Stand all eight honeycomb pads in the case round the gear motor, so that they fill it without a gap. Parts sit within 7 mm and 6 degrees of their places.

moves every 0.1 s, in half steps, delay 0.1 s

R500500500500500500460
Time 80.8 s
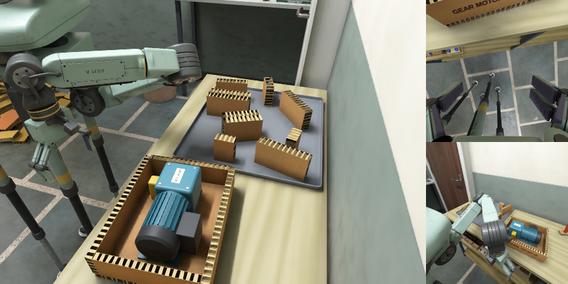C539 R409625382509599494454499411120e478581433

R505498505500498500460
R515494511500494500460
R532486521498488499460
R552478532495480497465
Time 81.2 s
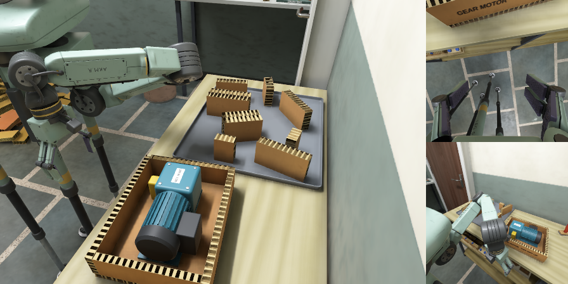C539 R410625383510599494455499411105e479581435

R572472546495472497500e521510590
R586466554495466497500e521518606
R594464561493464498500e505502631
R594462561493464496500e492492640
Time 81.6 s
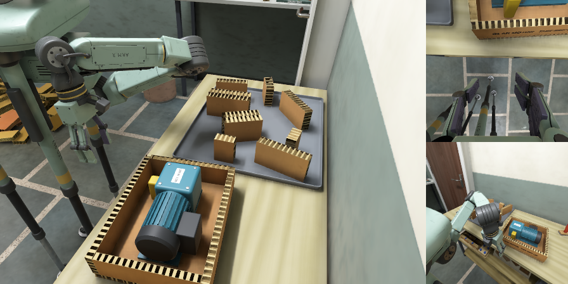C539 R426618393513599492475495403070e483583452

R592462561495464495500e474482641
R594462561495462497500e466488633
R594462561495462497500e454486627
R594460561495462495500e451490614
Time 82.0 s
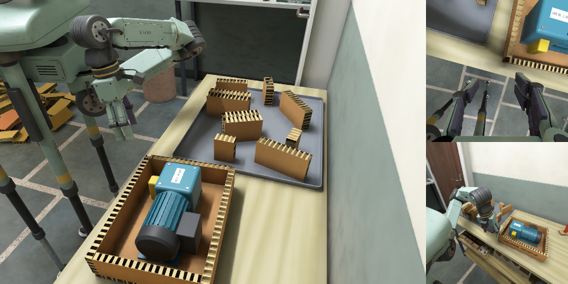C539 R445610405517598491501490400070e479581481

R594462561495464495500e438484605
R593462559495464495500e438484590
R596460560495462495500
R594460561493462496500e447488561
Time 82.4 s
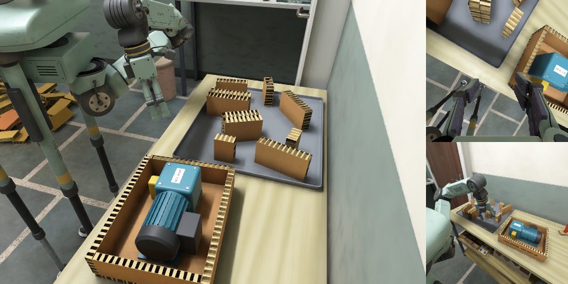C539 R464603418521597491526486405070e467579503

R594462561493464496500e445482551
R594462561494464493500
R593462559494464493500
R595462558495462495500
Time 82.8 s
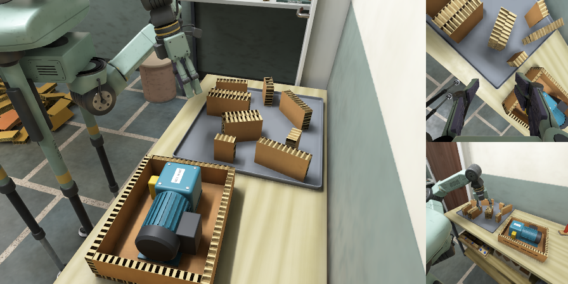C539 R484595430526596493549480415070e457577514

R589464556495466495500
R579468550495470495500
R559476537495476497500
R539484523497484497500
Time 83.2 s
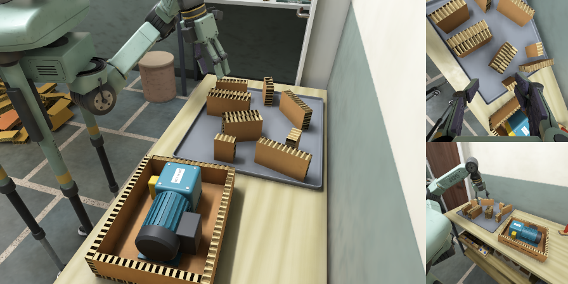C539 R501588442529596495567476430070e453575516

R521492511500492498500e503502497
hold
hold
hold
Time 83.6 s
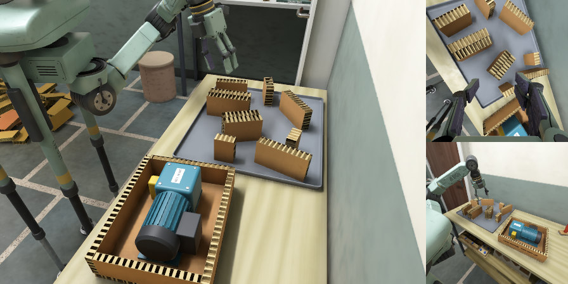C539 R505586444530595496571475434070e453575516

hold
hold
B501501500
B503507500
B508516500
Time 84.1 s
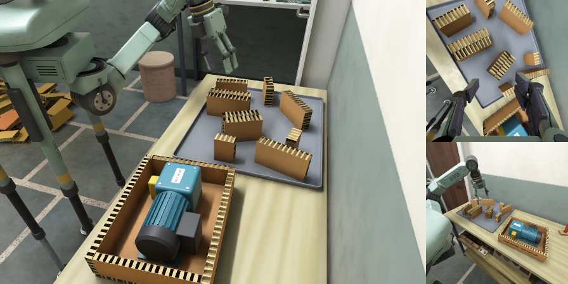C539 R505586444530595496571475434070e454575516

B513525500
B516530500
B515529499
B512523499
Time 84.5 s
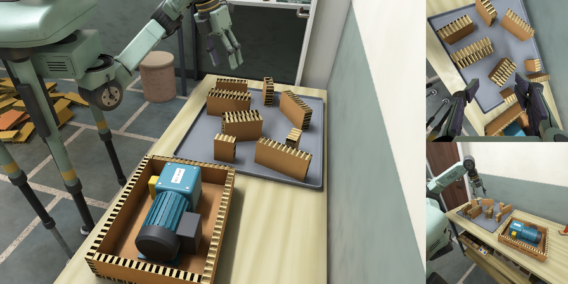C539 R510586452530595496571475434070e458575524

B506511500
hold
hold
hold
